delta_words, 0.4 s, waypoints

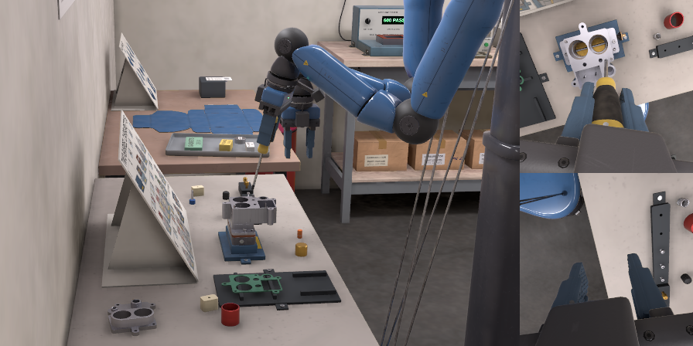R 110 569 2014, 0 100 0, -99 0 -14, 46. L 25 480 1823, -23 97 8, 30 -1 95, 28. Base. Camera 746, 1 30 96, 100 -2 0

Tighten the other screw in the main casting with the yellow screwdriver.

R right 0 tipaway 0 L right 6 down 1 near 36 tipaway 11 ccw 48 tipright 4 close 28 B500500500
